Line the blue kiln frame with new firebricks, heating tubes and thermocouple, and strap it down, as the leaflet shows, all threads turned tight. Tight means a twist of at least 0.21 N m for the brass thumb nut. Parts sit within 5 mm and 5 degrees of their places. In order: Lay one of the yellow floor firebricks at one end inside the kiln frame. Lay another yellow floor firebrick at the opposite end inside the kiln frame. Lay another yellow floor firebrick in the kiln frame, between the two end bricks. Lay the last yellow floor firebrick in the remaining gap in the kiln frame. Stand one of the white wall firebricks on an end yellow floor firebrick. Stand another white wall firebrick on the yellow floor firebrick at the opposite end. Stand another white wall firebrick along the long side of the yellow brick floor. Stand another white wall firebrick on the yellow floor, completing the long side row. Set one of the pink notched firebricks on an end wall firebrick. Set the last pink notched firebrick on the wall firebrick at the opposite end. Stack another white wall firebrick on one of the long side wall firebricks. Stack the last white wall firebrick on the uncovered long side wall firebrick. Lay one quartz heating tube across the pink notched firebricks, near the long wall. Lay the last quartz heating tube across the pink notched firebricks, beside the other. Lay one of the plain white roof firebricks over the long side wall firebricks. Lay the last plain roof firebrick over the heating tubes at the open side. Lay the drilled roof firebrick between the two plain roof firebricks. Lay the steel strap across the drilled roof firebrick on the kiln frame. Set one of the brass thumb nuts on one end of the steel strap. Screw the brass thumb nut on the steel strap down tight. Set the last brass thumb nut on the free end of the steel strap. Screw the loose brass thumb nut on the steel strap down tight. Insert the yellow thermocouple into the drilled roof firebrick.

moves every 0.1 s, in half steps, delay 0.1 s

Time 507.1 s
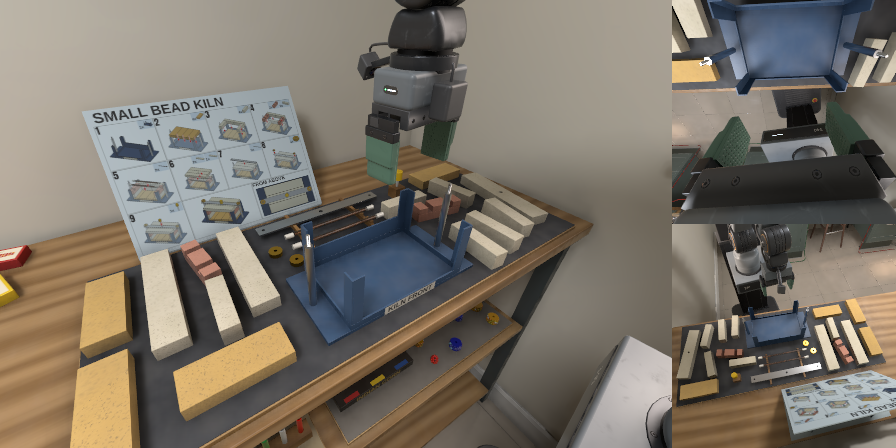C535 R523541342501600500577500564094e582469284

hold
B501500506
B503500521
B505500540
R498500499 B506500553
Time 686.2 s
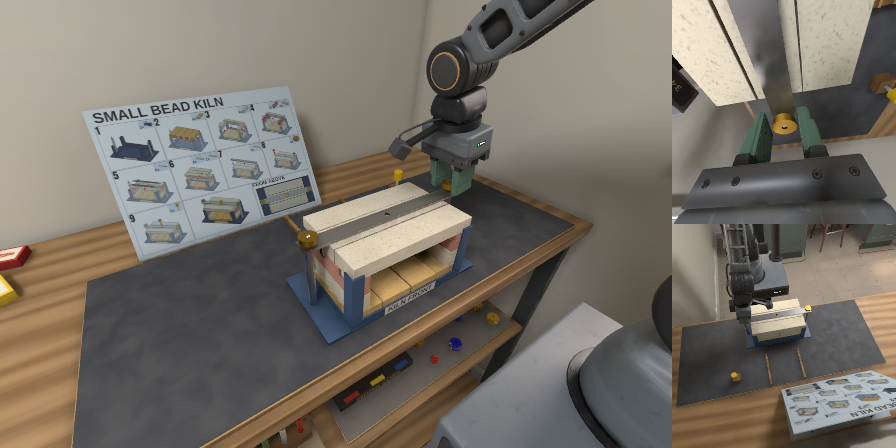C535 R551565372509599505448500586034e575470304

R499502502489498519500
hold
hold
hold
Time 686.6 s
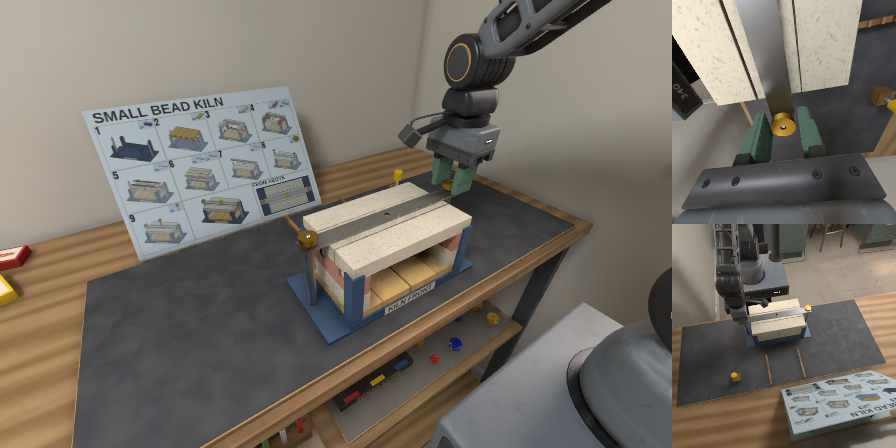C535 R551565372500600500448500585034e576470305

R500500500500500500481
hold
hold
hold
hold
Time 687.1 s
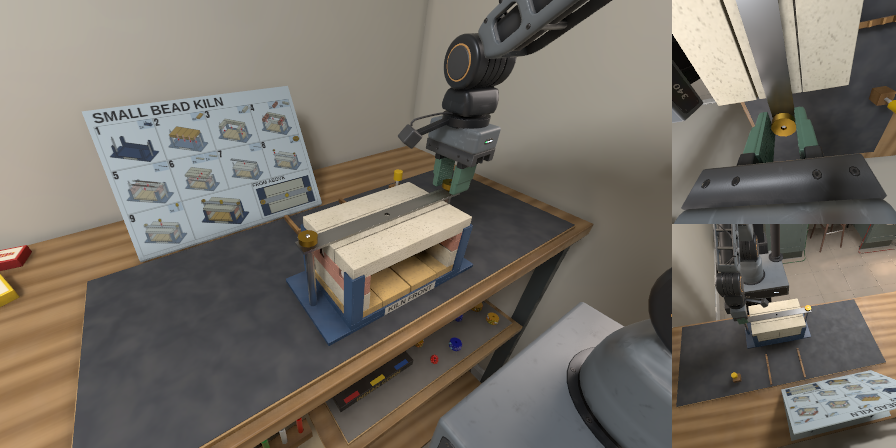C535 R551565372500600500448500585027e576470305

hold
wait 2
R500500500500508500500
R500502500500548500500
R500502500500590500500
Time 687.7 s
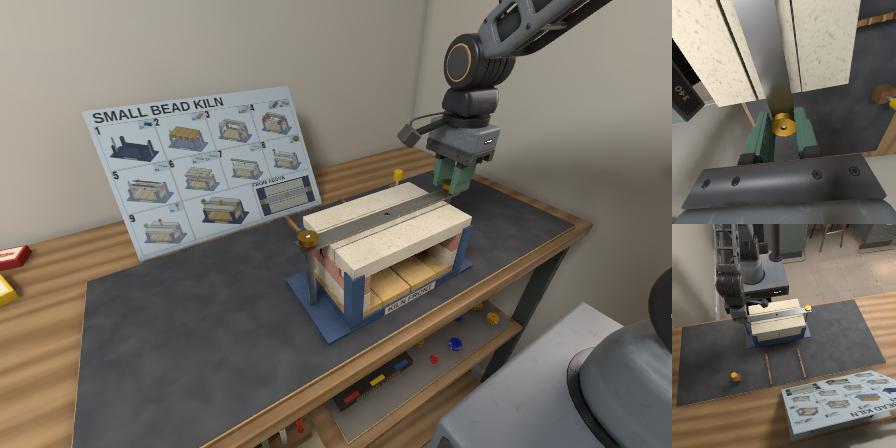C535 R551565372500600500461500592027e576470305

R500502500500610500500
R500502500500612500500
R499502502500612500500
R499502502500608500500
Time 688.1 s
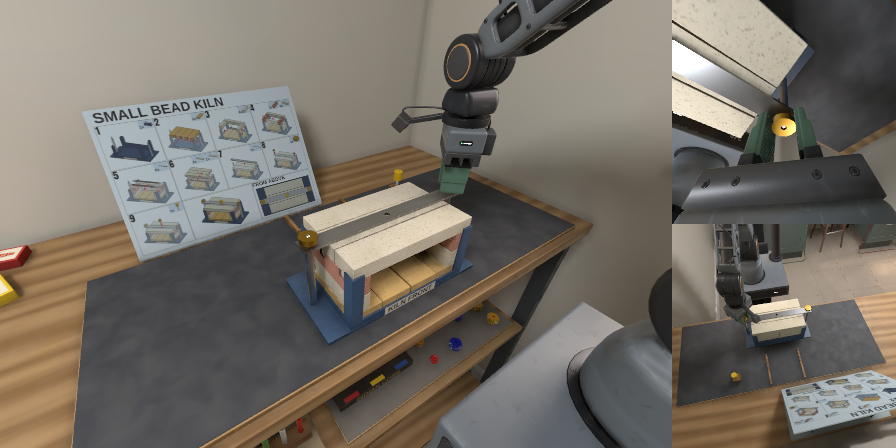C535 R551565372501600500542500591027e576470305

R499502502500582500500
R499502502500552500500
R499502502500540500500
R501502503500538500500
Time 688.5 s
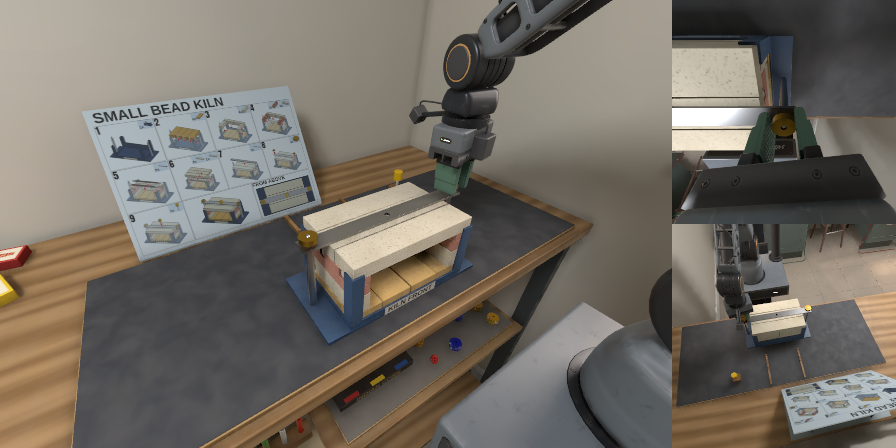C535 R551565372501600500579500561027e576470305

R501502503500536500500
R501502503500542500500
R501502503500568500500
R501502503500596500500
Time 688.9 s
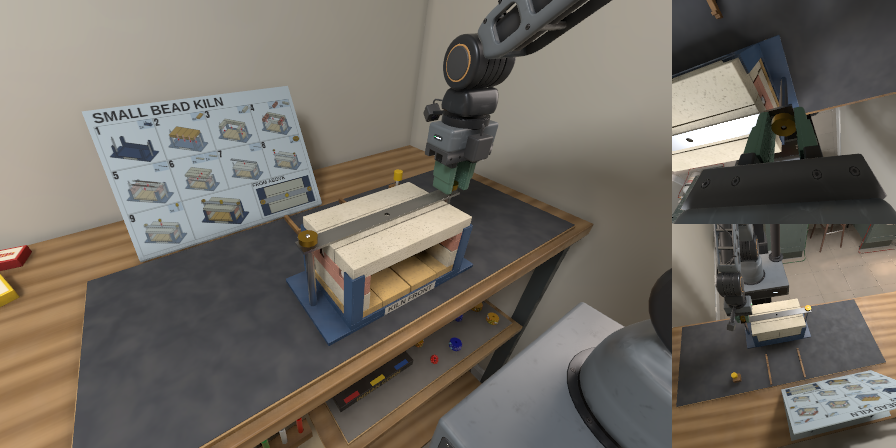C535 R551565372501600500596499527027e576470305

R501502503500610500500
R501502503500606500510
R501502503500574500504
R501502503500536500500
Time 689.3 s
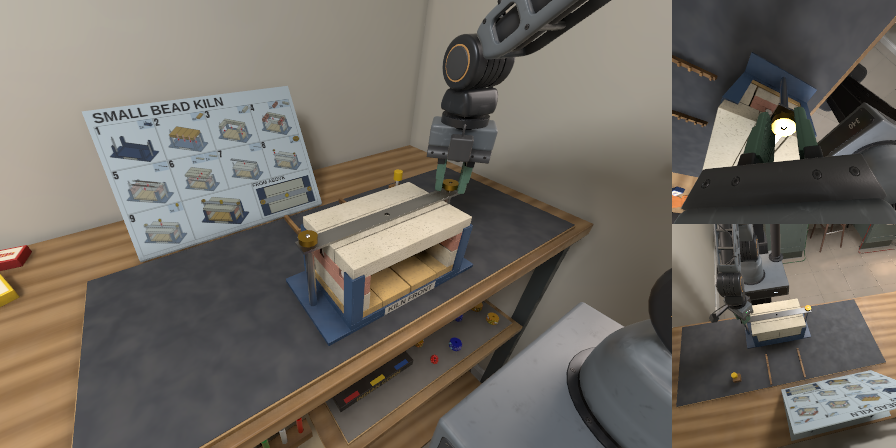C535 R551565372501600500590499457027e576470305

R501502503500514500500
hold
R501498498
hold
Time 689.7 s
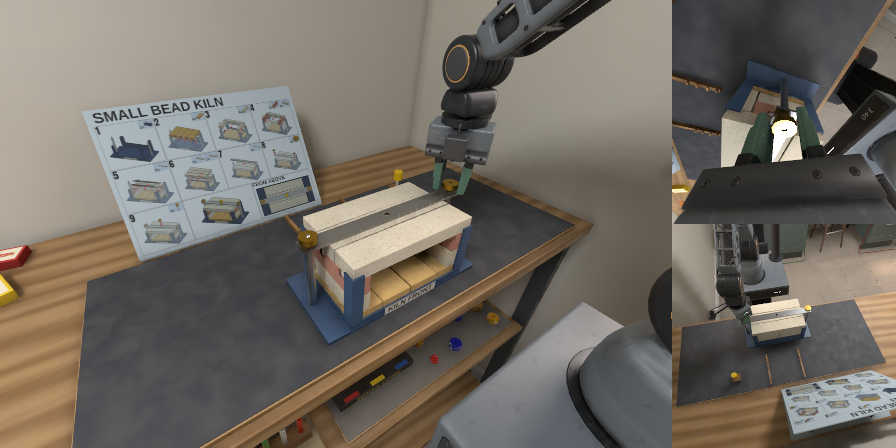C535 R551565372501600500587499452031e576470305

hold
hold
R492504486500498500500
R486506473
R488502470502496501500
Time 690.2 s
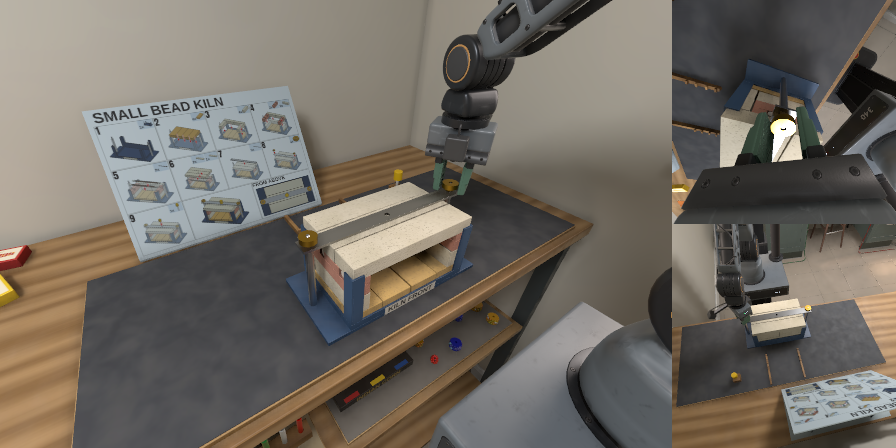C535 R550566370501600499588499452031e576470303

R497500477
R512500507500498500500
R523500536498496499500
R531500553
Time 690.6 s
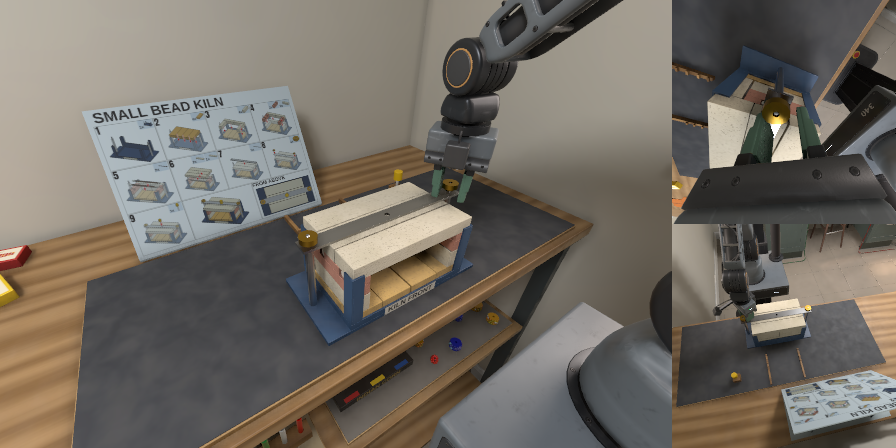C535 R550566368500600500589500455032e576470304

R530500552500498500500
R514500536
R494500515500498500500
R479500485500496500500
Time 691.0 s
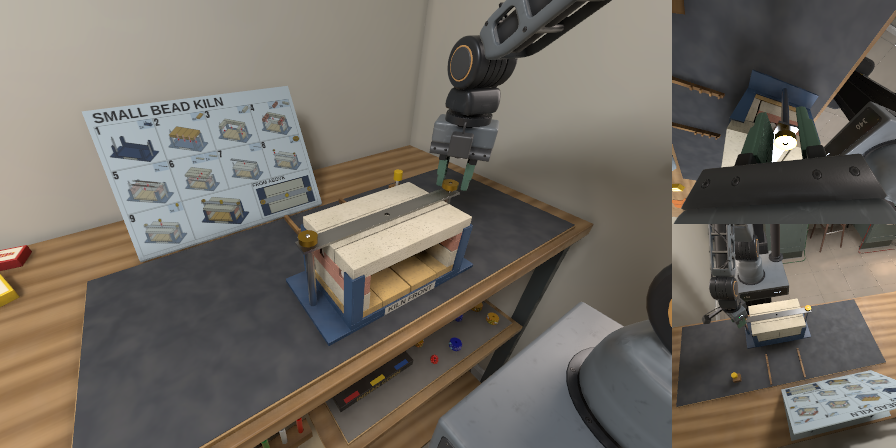C535 R554566377500600500590500456031e575471309

R473500459
R471500446500498500500
R473500447500496500500
R491500464
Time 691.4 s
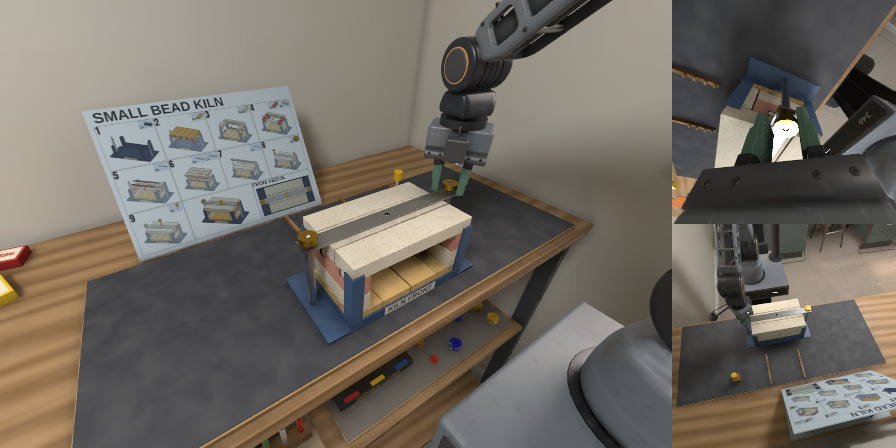C535 R549566369501600500591499459031e576469303

R508500486500498500500
R520500517500498500500
R523500544500496500500
R529500557
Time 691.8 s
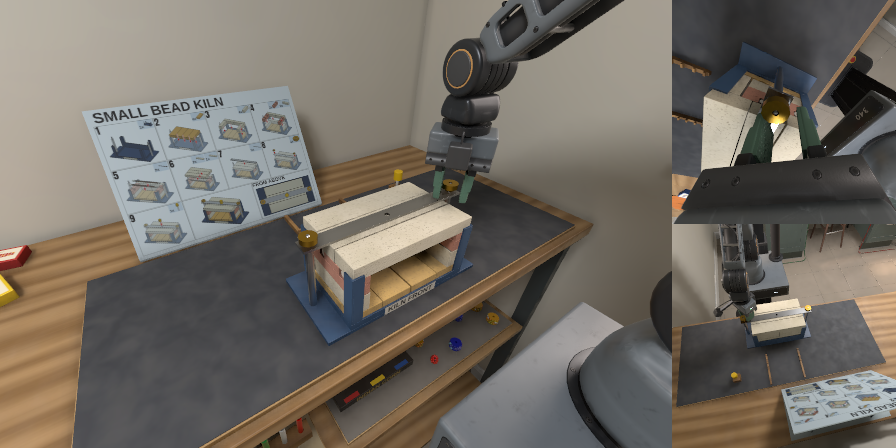C535 R550566368501600500592500461031e576470304

R526500555500498500500
R511500537500498500500
R494498515500498500500
R478498482500496500500
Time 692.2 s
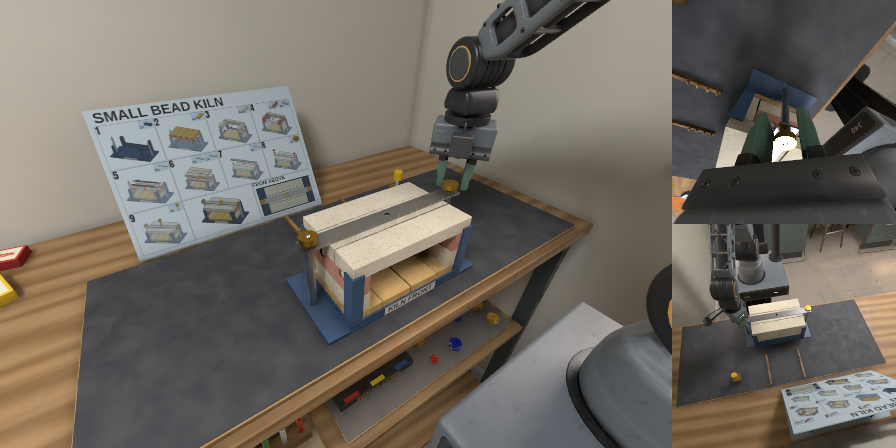C535 R553566378500600500593500462031e575471310

R475500455
R475500444500498500500
R477500445500498500500
R493500464500498500500
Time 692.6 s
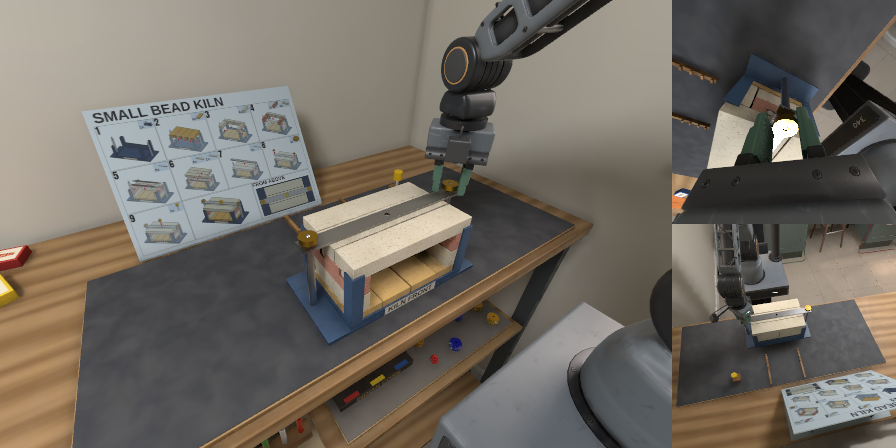C535 R549566369501600500594499465032e576469302

R508500486500496500500
R518500520
R522500545500498500500
R526500559500498500500
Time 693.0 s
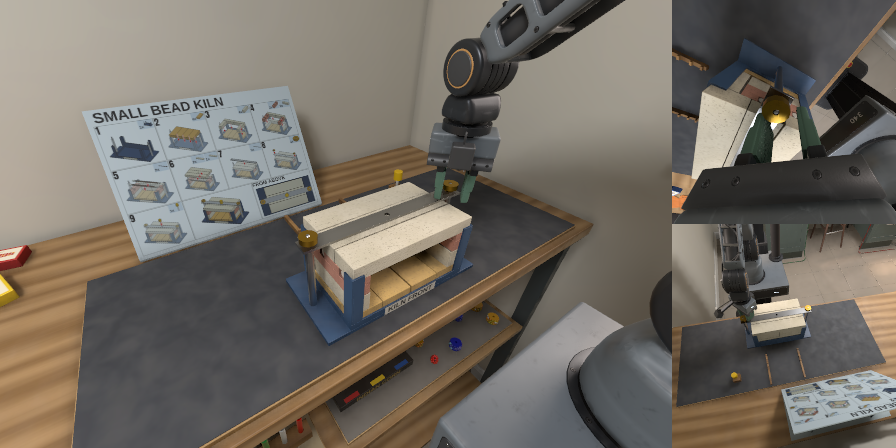C535 R550566368501600500594499467031e576470304

R521500554500498500500
R507500536500498500500
R492500514
R481500482500496500500
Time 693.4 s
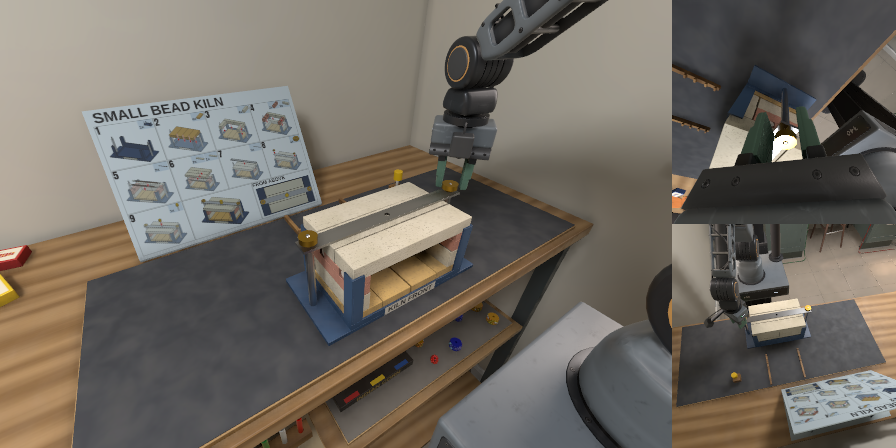C535 R553566378500600499595500469031e575471310

R480498456
R479498441502498501500
R482500443500496500500
R494500462
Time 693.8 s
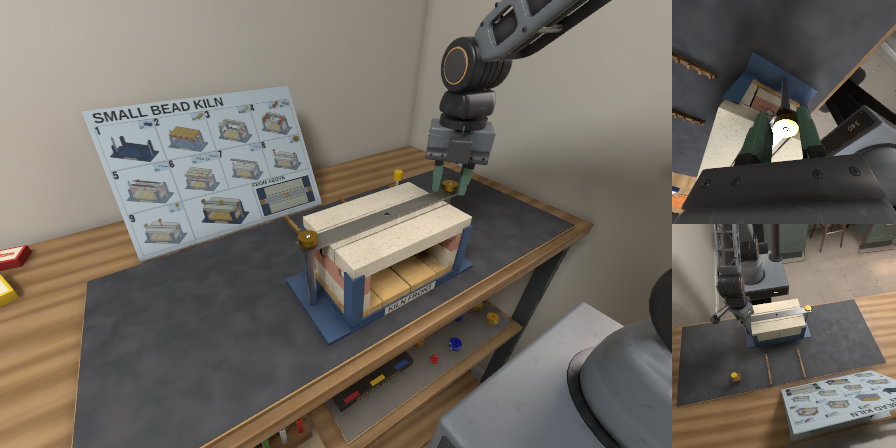C535 R549566369500600500596500471031e576469302

R509500489500498500500
R518500520500498500500
R519500546500496500500
R518500559
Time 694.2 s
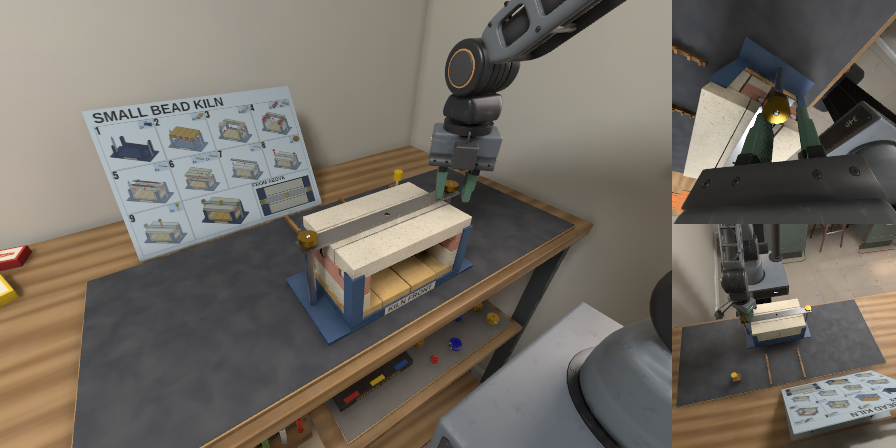C535 R550566368500600500596500474032e576470304

R518500557500498500500
R504500537500498500500
R493500512500498500500
R483500478501496498500
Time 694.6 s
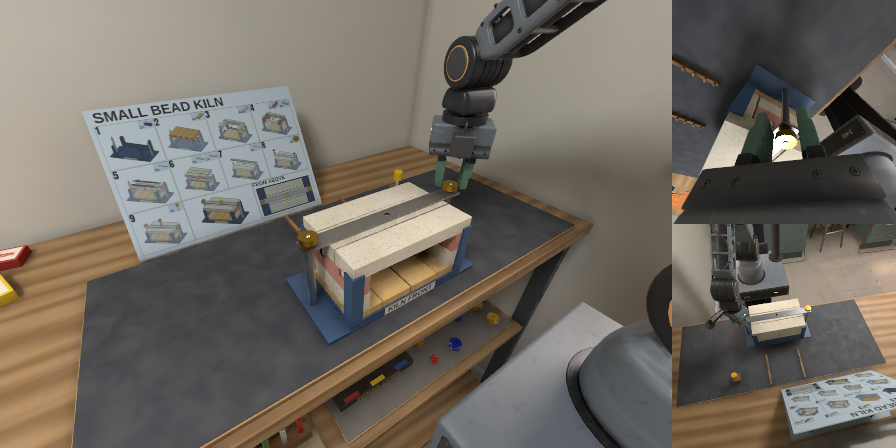C535 R552566378500600499597500475031e575471310

R482498455
R483498442500498500500
R485500443499496502500
R496500463
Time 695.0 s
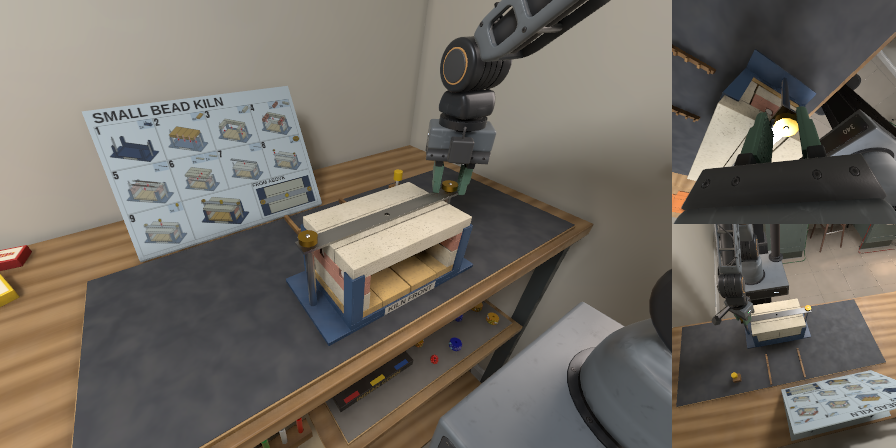C535 R550566369501600500597499478031e576469302

R512500488500498500500
R517500522500498500500
R515500546500498500500
R516500560500498500500
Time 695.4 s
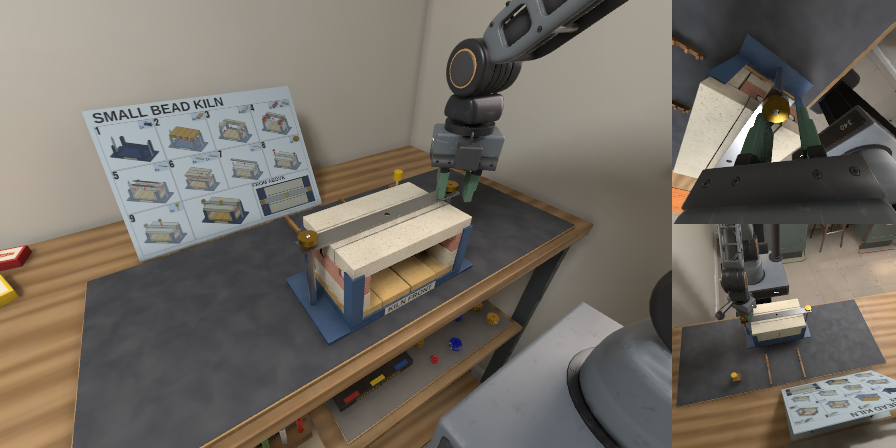C535 R551566368500600500598500480031e576470304

R514500559500496500500
R503500539
R491500511501498498500
R485500478
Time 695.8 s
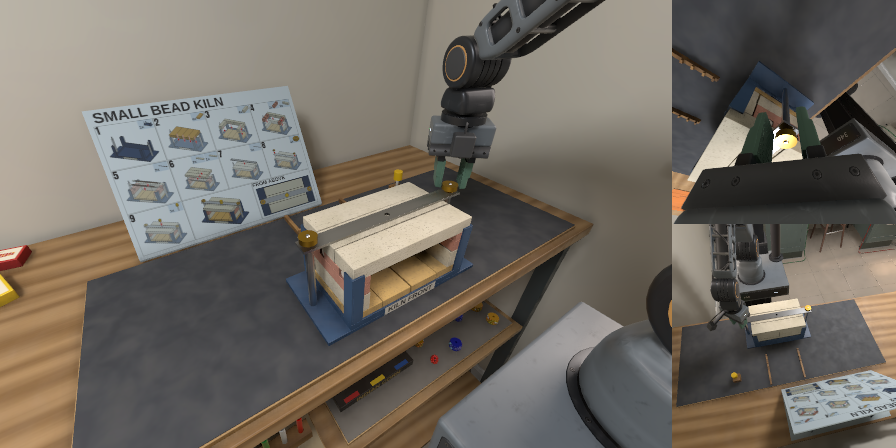C535 R552566378500600499598500482031e575471310

R485498454500496500500
R488500442
R488500442500498500500
R499500462500498500500
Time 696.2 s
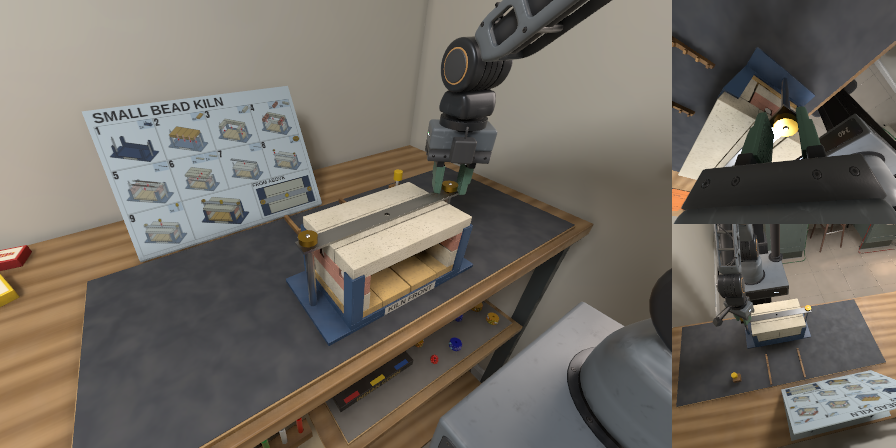C535 R550566369501600500599499484031e576469302

R512500488499496502500
R516500523499496502500
R512500547
R510500562501498498500
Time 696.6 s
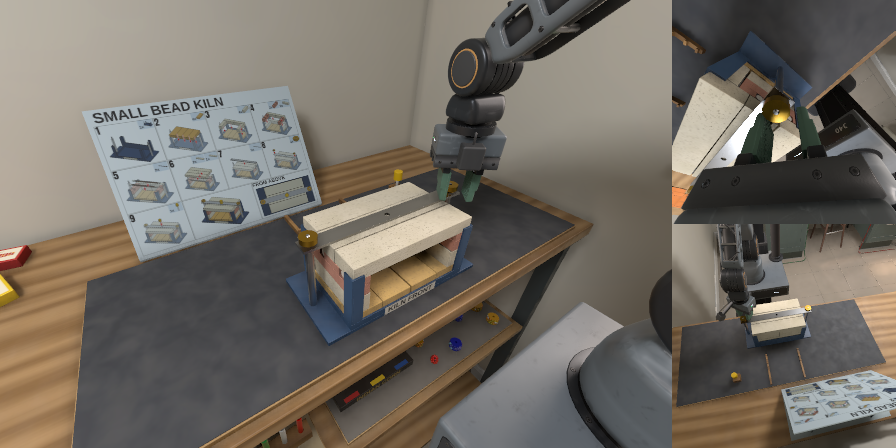C535 R551566368500600500599500487031e576470304

R510500559501498498500
R499498537500498500500
R491500511500498500500
R487500479500496500500
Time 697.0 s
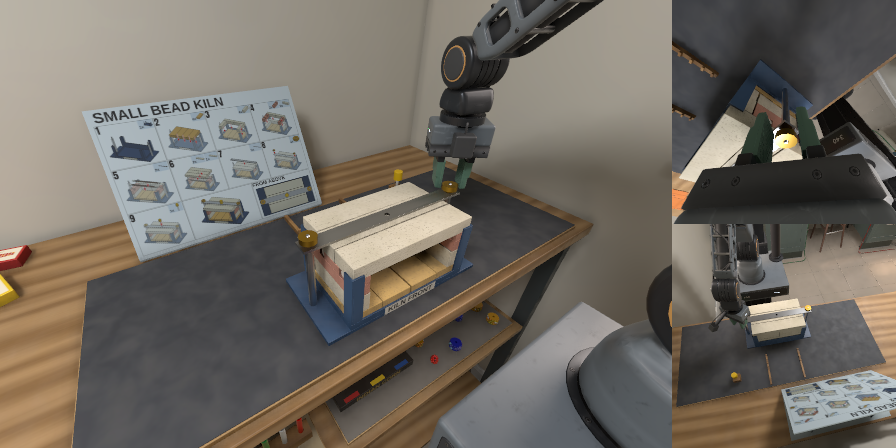C535 R552566378500600499599500489031e575471310

R489500452500496500500
R490498438500498500500
R491498444500498500500
R499500486
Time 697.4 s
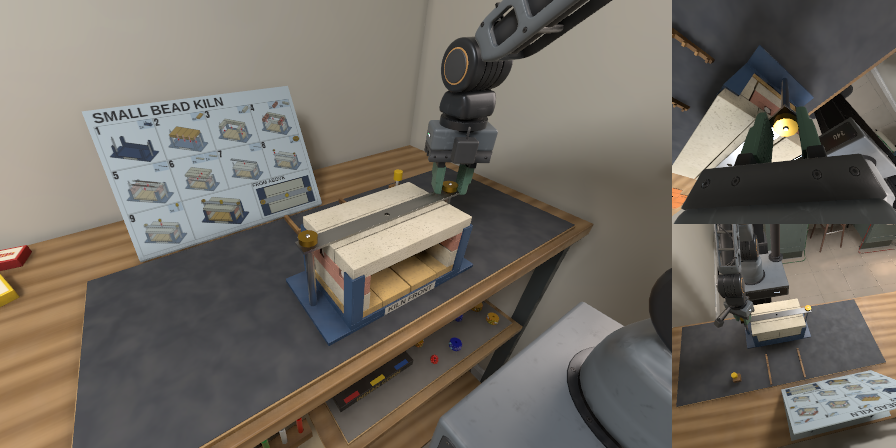C535 R550566369501600500600499491032e577469302

R505500526500498500500
R509502533
hold
hold
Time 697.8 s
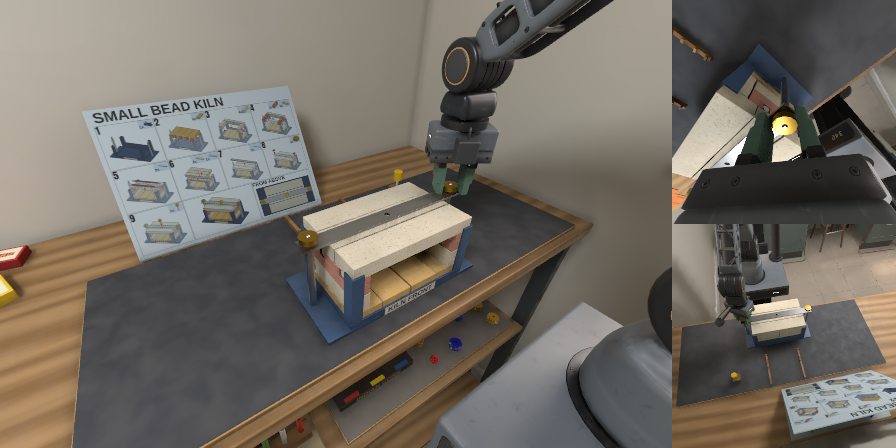C535 R551566372501600500600499493031e576470305

hold
R499500502500500500484
hold
hold
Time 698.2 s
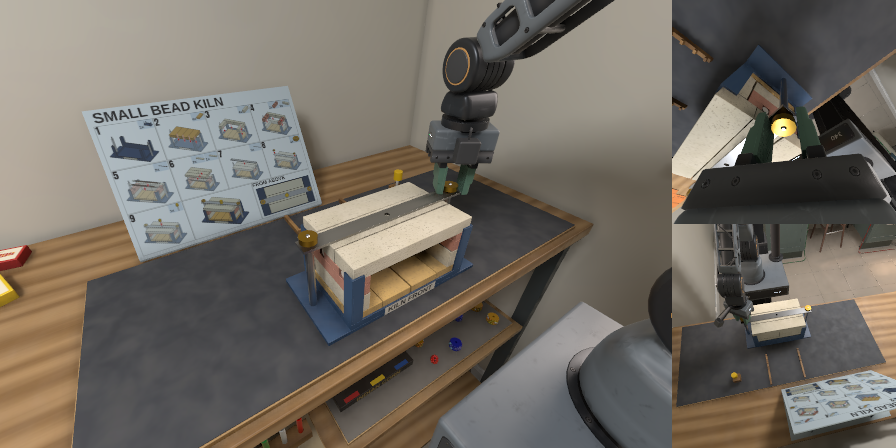C535 R551566372501600500600499493031e576470305

hold
hold
hold
R500500500500502500500
R500500500500516500500
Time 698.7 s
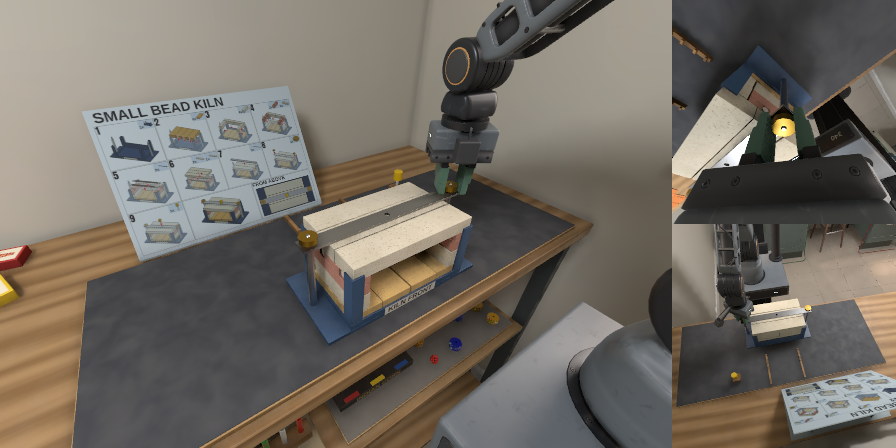C535 R551566372501600500600499493025e576470305

R500500500500530500500
R500500500500524500500
hold
hold
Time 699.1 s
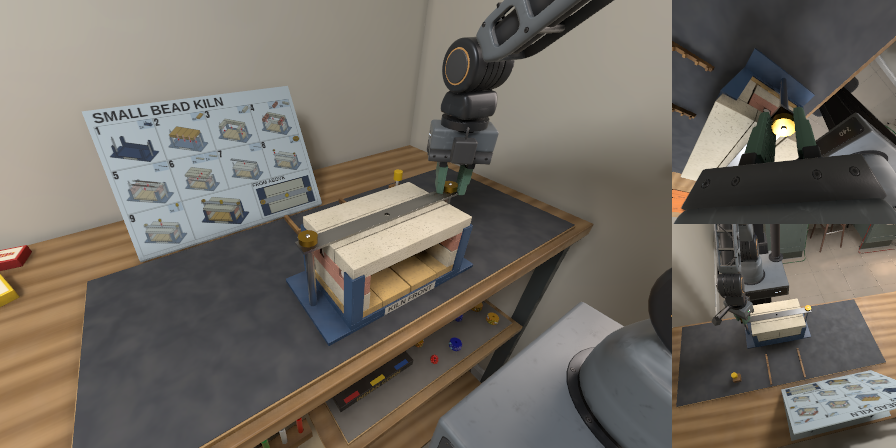C535 R551566372501600500598499480025e576470305

R500500500499504502511
hold
hold
hold
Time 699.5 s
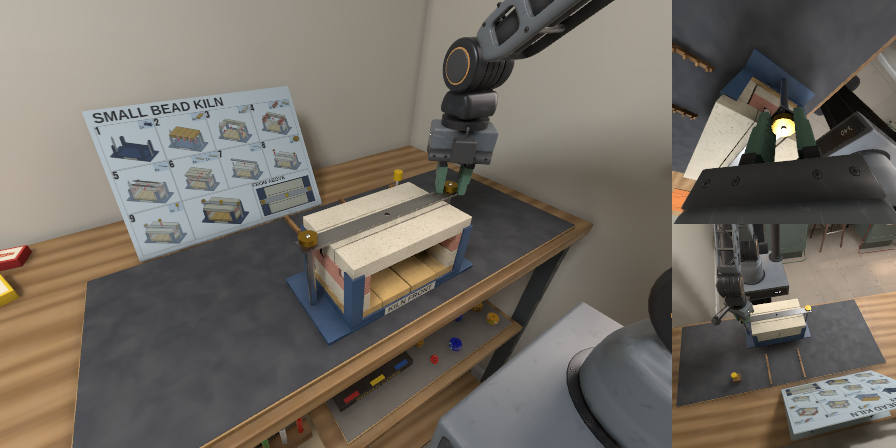C535 R551566372500600500598500480025e576470305

R500500500500502500500
hold
R500496500
R500482504
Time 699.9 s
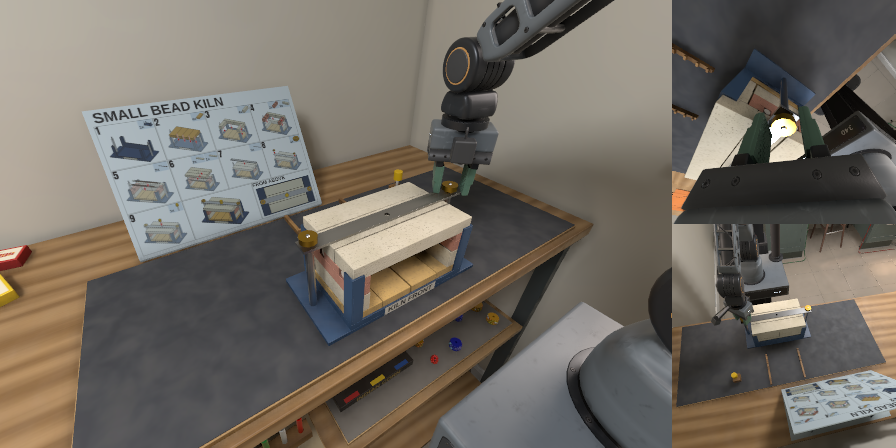C535 R551566372500600500598500479036e576470305

R497466512
R492458537500500500497
R486462568
R481482591500502500500
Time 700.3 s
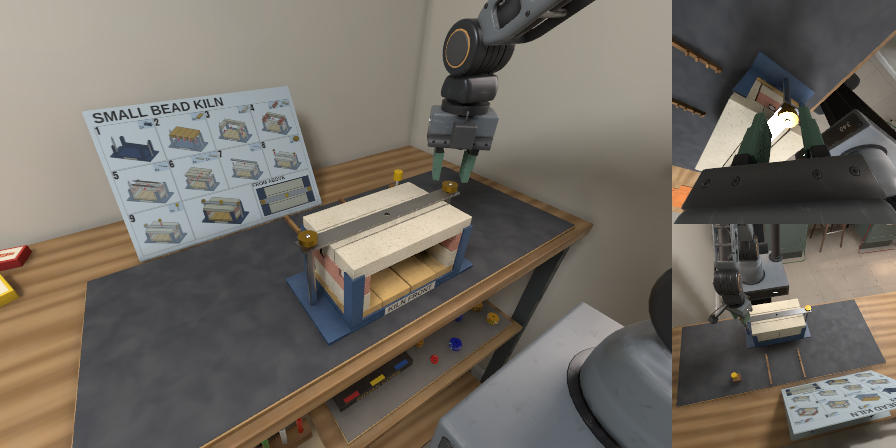C535 R550558377500600500598500478036e575471308

R479504603
R477520607
R478530605
R480538602500502500500
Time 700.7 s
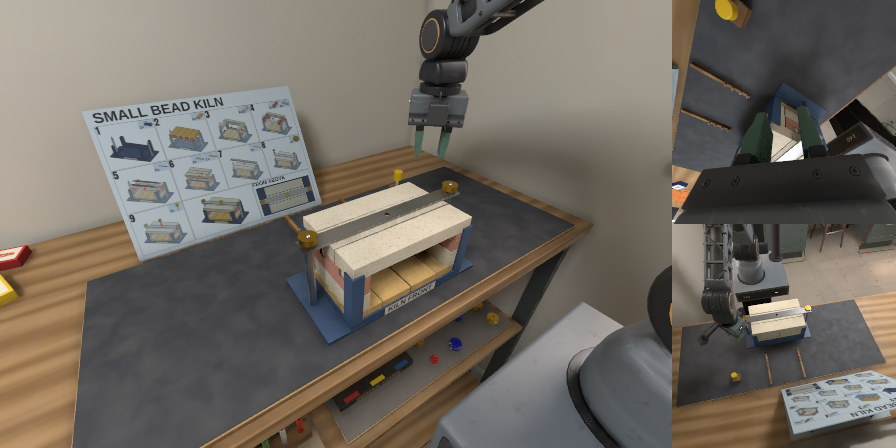C535 R545560400500600499597500478033e569480328

R479544599
R481550591
R484552579
R488546556
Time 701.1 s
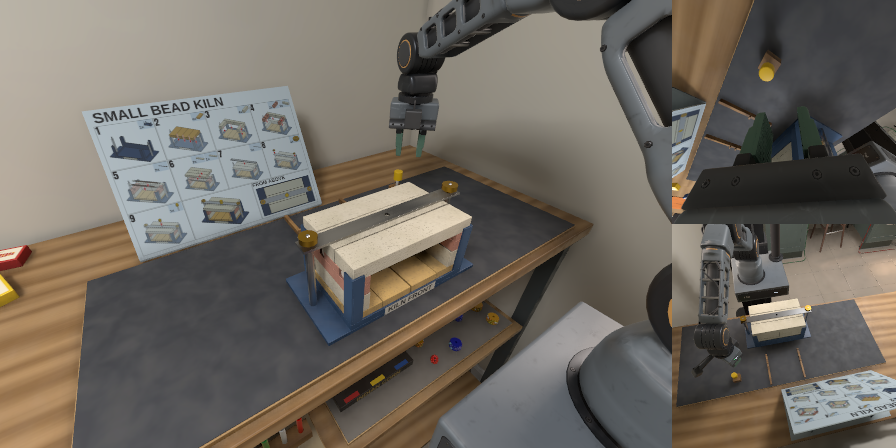C535 R541569420500600498597499477033e564496345

R493534531
R497518512503502499500
hold
R498500499502500501500
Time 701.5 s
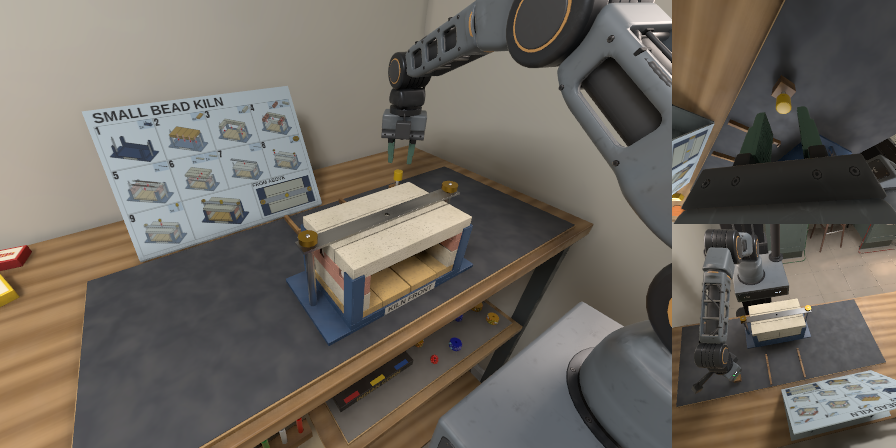C535 R540575426501600499597499476033e563501349

hold
hold
R500518500
R500536500
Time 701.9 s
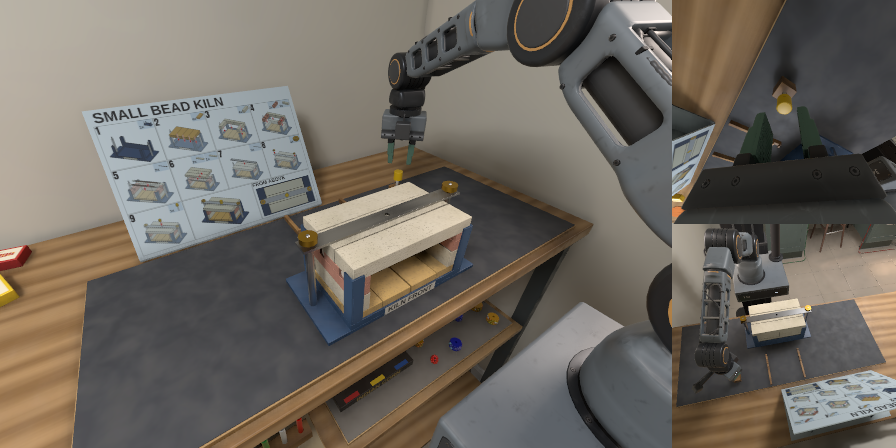C535 R539575426500600500597500476033e563501349

R500544500
R500540500
R501530498
R500518500500500500475
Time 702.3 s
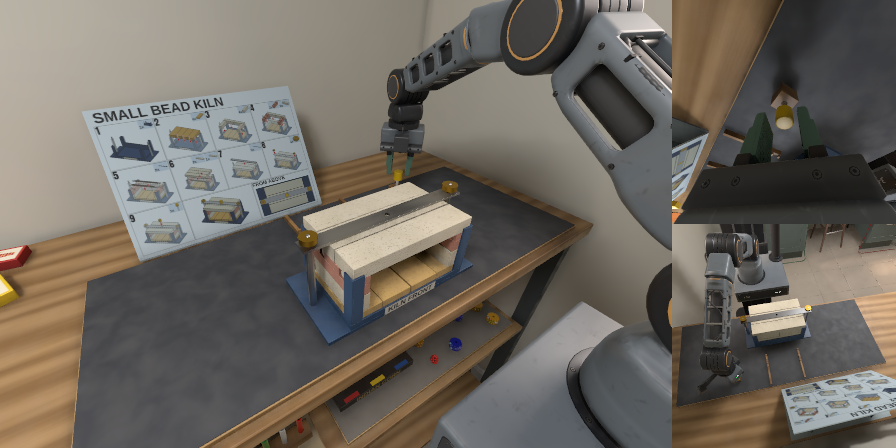C535 R539585426500600500597500476033e562504351

hold
hold
R500500500
hold
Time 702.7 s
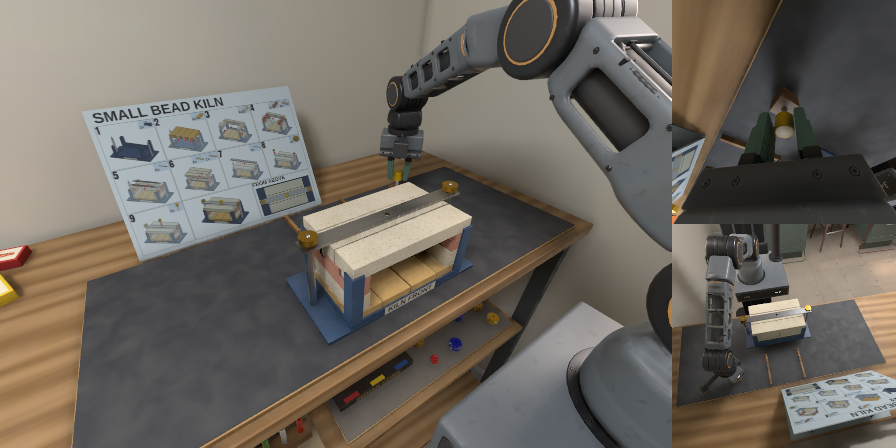C535 R539586426500600500597500476021e562504351

hold
R500496500
R500480500
R500458500
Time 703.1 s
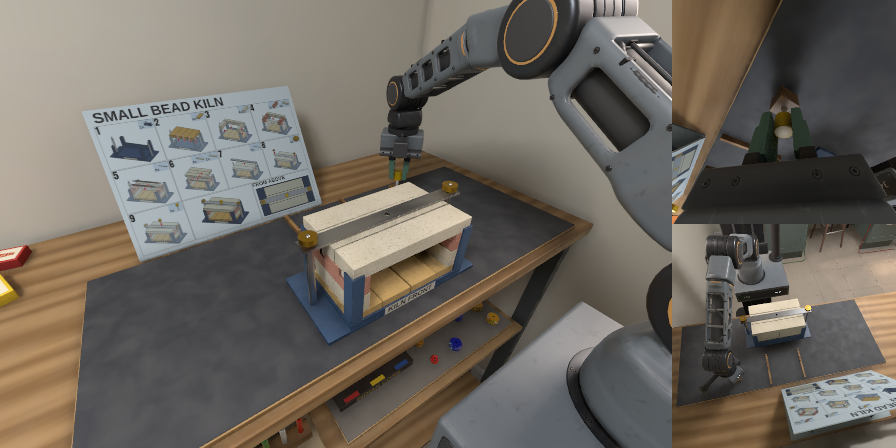C535 R539584426500600500597500476020e562504351

R501436498
R498426492
R490424469
R484430440
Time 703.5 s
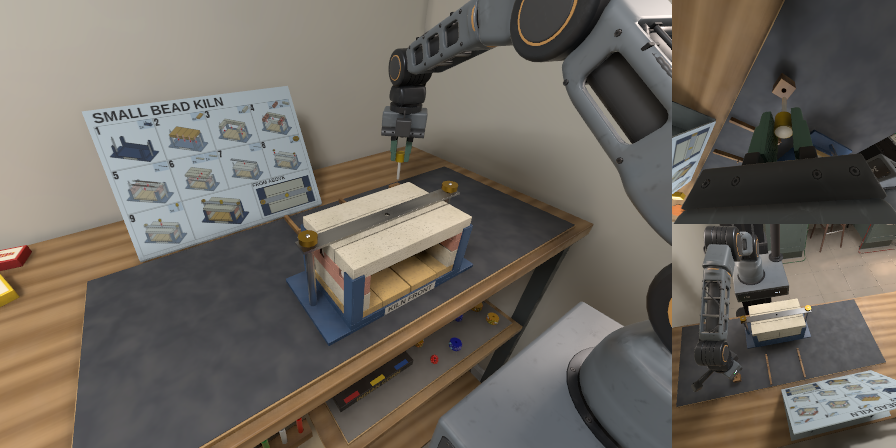C535 R539570423500600500597500476020e563497346

R479434418
R475440404
R474446399
R473450396
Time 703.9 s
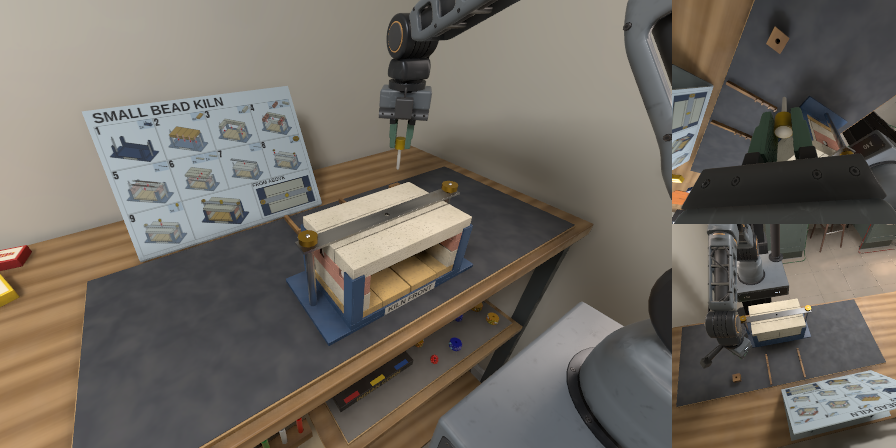C535 R533556404500600500597500476020e565482329

R474456394
R472460393
R471462391
R470466390
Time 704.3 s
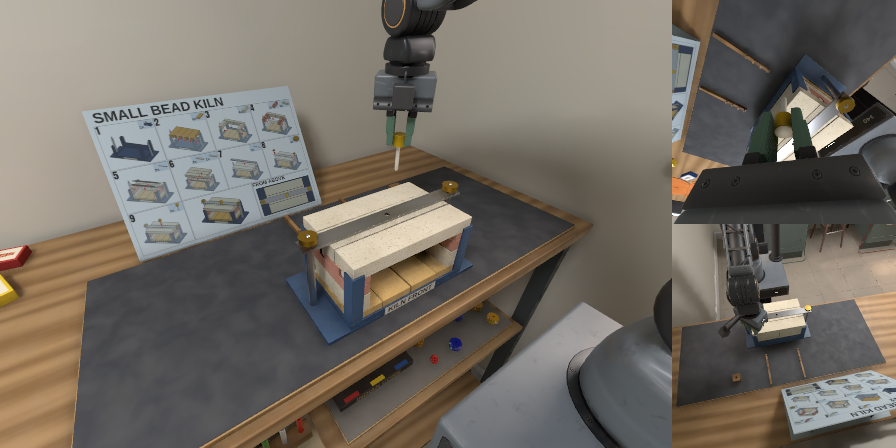C535 R527547380500600500597500476020e569472311

R471474388
R472484393
R477500412
R482518436
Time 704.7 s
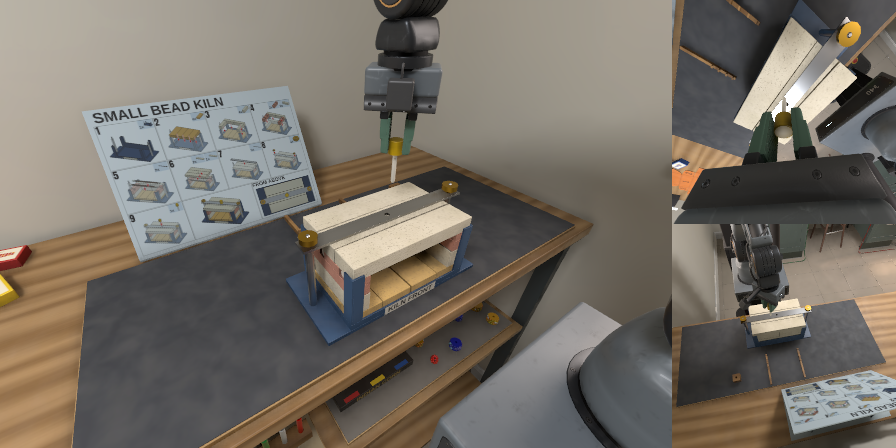C535 R522543358500600501597500476020e575469297

R490532466
R495534488
R498522499
hold
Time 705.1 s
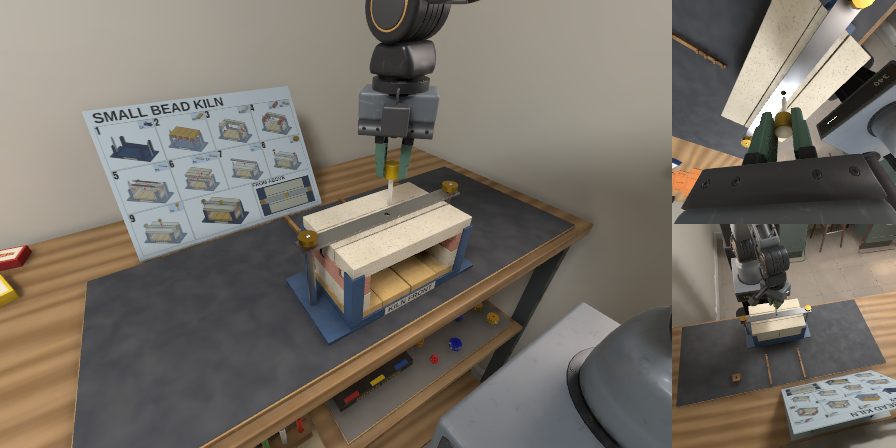C535 R520550354500600500597500476020e574469297

hold
hold
R500502500
R500508500
R500512500
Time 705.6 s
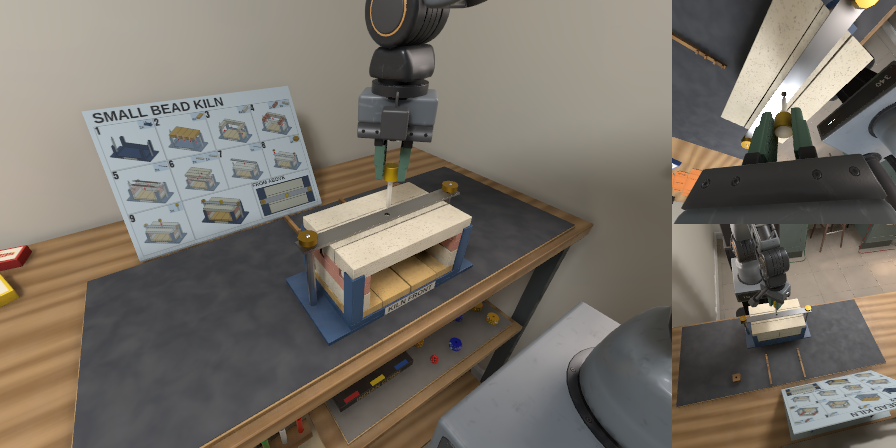C535 R520550354500600500597500476020e574469297

R500512500
R500510500
R500510500
R500512500
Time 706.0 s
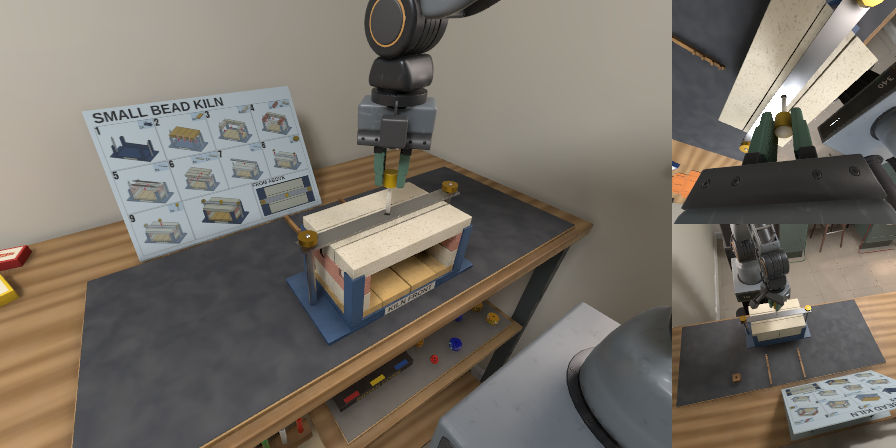C535 R520553354500600500597500476020e573469297

R500512500
R500510500
R500508500
R500506500
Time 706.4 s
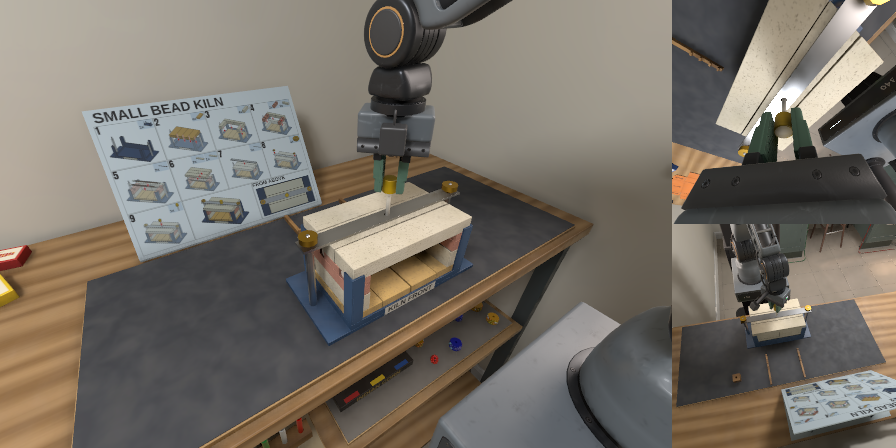C535 R520555354500600500597500476020e573469298

hold
hold
R500512500501500503500
R500524500
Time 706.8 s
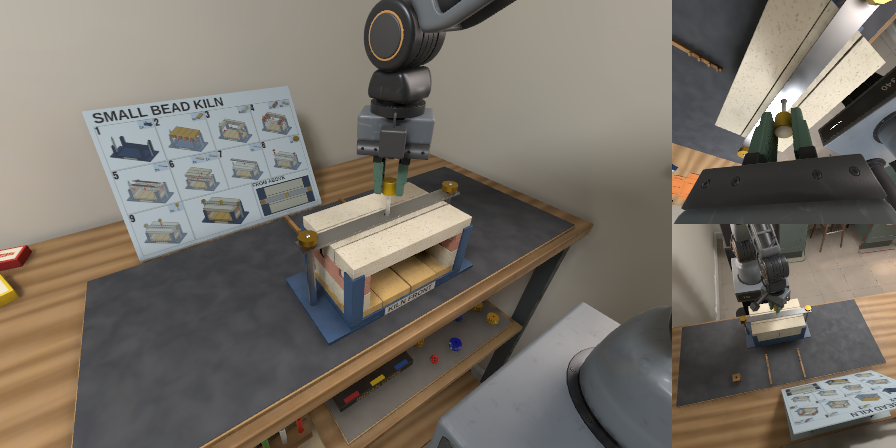C535 R520556354500600500597500476020e572469298

R500530500
R500532500
R500528500
R500522500
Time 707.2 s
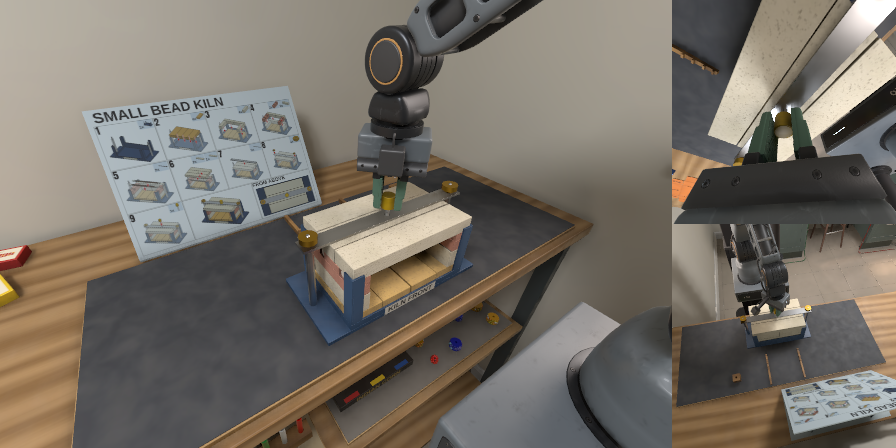C535 R520563354499600500597501476020e570470301

R500516500
R500512500
hold
hold
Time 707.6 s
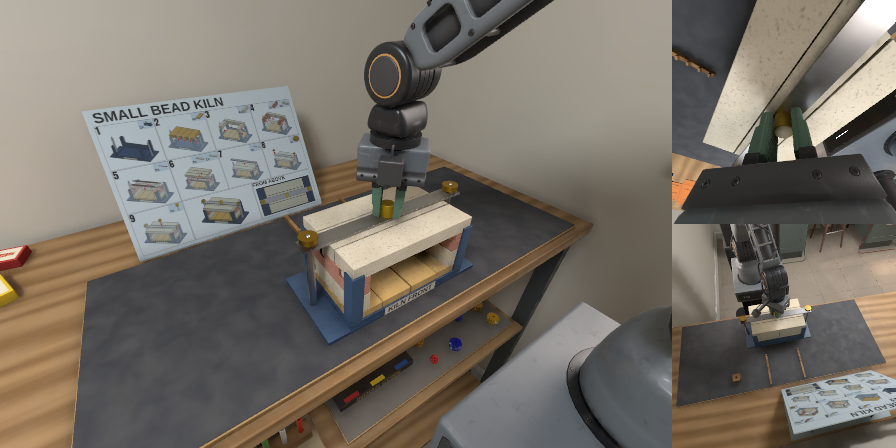C535 R520565354499600500597501476020e569470302

R500500500
hold
hold
hold
R500500500500500500514
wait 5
